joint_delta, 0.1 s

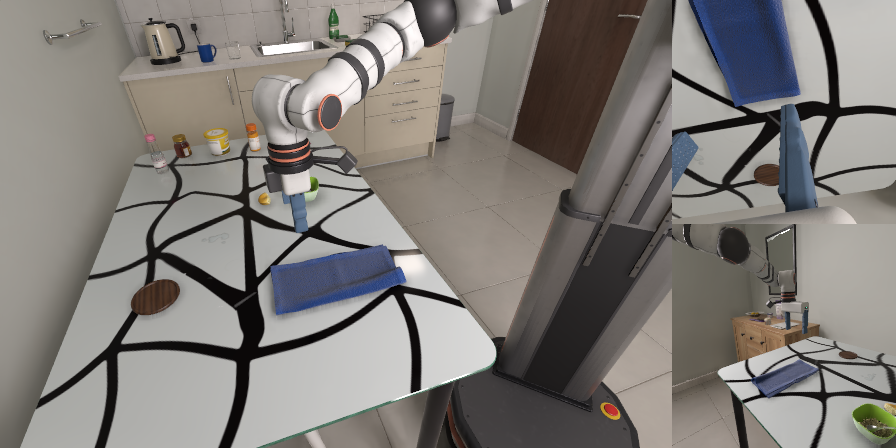R joints -12 69 78 71 -74 31, 305 -546 206, 0 0 -100, 68 73 0, 90. Torso joints 928. Camera 692 -250 553, -70 -40 -59, -47 88 -5

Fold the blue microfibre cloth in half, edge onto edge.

R379516540522609537479
